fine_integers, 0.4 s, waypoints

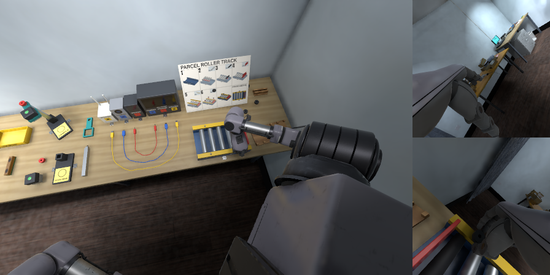R 167 -382 80, 0 1 -100, -77 64 0, 33, tips 15 23 124, 23 71 126, 5 71 126, -11 40 66, -27 38 59. L 436 495 297, -26 37 -89, 11 -91 -41, 96, tips 15 12 123, 26 -105 124, 5 -106 125, -16 -106 122, -40 -102 103. Base. Head -60 68. Camera 189 -49 924, 19 -32 -93, -87 -50 0
16682,-38232,7990,-13342,28423,90,3298,1489,2269,12428,2259,7056,12554,500,7077,12561,-1127,3973,6606,-2706,3769,5938,43577,49531,29658,-27056,-2204,3280,9600,1502,1200,12308,2592,-10542,12444,500,-10619,12530,-1612,-10640,12166,-3973,-10203,10318,0,0,0,-10467,11863

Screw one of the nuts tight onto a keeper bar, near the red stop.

16647,-38314,7980,-11346,29271,84,2139,1488,2388,12434,2126,6112,12560,500,6130,12567,-1129,3972,6616,-2736,3759,5897,43575,49530,29664,-27056,-2205,3279,9600,1500,1194,12310,2592,-10539,12445,500,-10616,12531,-1612,-10639,12166,-3972,-10202,10319,-7,0,-1,-10464,11863
